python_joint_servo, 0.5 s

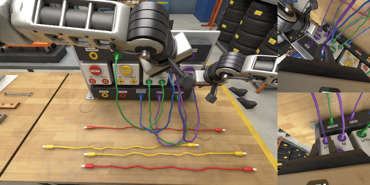R joints 89 57 -104 107 -124 58 -117, 530 -259 176, 53 -1 -85, 1 100 0, 25. L joints 102 14 -92 110 -119 65 -62, 438 -106 329, 54 -44 -72, -3 84 -54, 13. Torso joints 478. Base. Head 0 46. Camera 121 0 552, 70 0 -72, 0 -100 0
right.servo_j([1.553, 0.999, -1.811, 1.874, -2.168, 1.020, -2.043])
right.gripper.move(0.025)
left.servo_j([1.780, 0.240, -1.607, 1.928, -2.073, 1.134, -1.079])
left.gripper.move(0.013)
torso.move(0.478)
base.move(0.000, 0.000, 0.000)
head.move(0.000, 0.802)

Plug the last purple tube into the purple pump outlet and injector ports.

right.servo_j([1.562, 1.241, -1.850, 2.055, -2.308, 1.141, -1.869])
left.servo_j([1.760, 0.154, -1.638, 1.796, -2.090, 1.068, -1.119])
left.gripper.move(0.000)
torso.move(0.480)
